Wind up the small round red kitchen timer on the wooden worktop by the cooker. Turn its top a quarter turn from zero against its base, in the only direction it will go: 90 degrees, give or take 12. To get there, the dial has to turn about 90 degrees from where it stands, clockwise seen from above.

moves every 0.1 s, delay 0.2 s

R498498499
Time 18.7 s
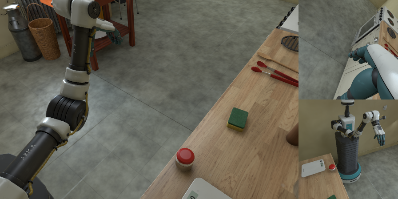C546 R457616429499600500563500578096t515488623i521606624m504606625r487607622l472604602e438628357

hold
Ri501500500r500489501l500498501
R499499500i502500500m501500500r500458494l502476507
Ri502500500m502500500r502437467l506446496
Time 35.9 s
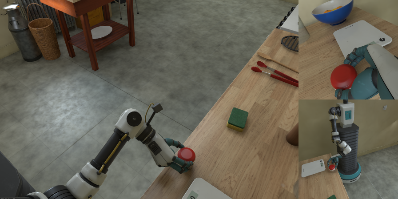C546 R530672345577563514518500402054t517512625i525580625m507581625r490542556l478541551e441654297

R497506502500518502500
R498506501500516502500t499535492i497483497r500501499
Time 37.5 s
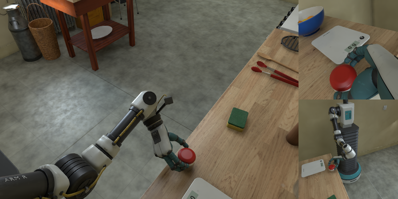C546 R530672345575564485481499402070t517503624i525588625m508589625r490542557l478541552e449643314

R497476491502492501500r500500504l501499503
R494477487503488501500t500502500r500500502
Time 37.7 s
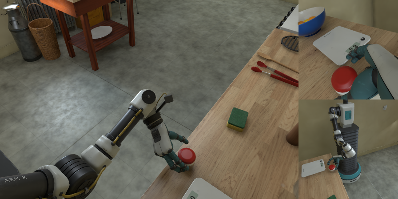C546 R530669345575564487483500401090t515493624i525598625m507598625r490541560l478539555e449643313

R490481484503486501500r500500502
R487483484502485501500r500500502l500501501
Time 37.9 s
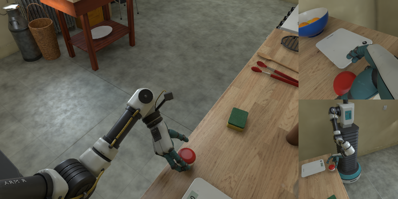C546 R529664344575565492488502401090t515494624i524599625m507598625r490540563l479538557e448646310

R485484485501484500500
R482485487500483499500
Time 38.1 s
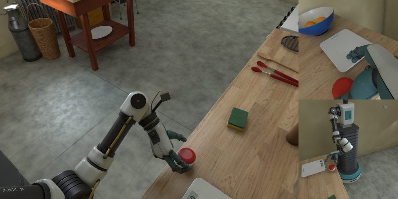C546 R528660341575566501498504400089t515495624i524599625m507598625r490540565l479538558e446650303

R480485489499484498500l500500501
R478485490499484498500
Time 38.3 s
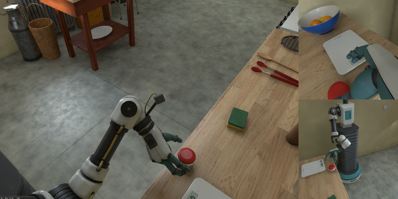C546 R525657338574567511510505401089t515495624i524599625m507598625r490540566l479539559e444654296

R477484491499484498500
R477485492498486498500
